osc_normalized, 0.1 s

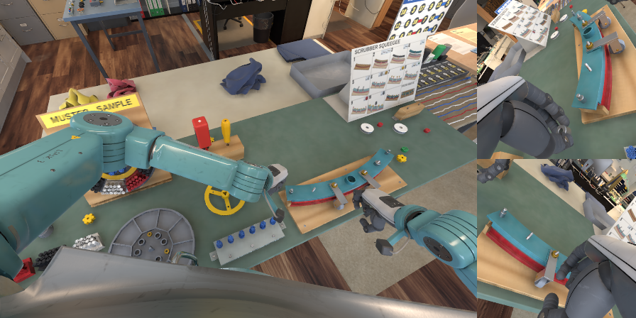R 326 -286 129, 0 0 -100, 98 18 0, 13, tips 17 27 106, 17 67 108, 7 44 74. L 378 -54 114, 3 -2 -100, -85 53 -3, 8, tips 16 -34 124, 24 -57 125, 6 -58 125. Base. Camera 102 10 650, 57 8 -82, 14 -99 0

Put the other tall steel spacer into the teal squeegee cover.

[0.000, 0.000, 0.000, 0.000, 0.000, 0.000, 0.72, 0.000, 0.000, 0.000, 0.000, 0.000, 0.000, 0.000, 0.000, 0.000, 0.046, -0.144, 0.002, -0.002, -0.005, -0.060, 1.00, 0.000, 0.000, 0.000, 0.000, 0.000, 0.000, 0.000, 0.000, 0.000, 0.000, 0.000, 0.000]
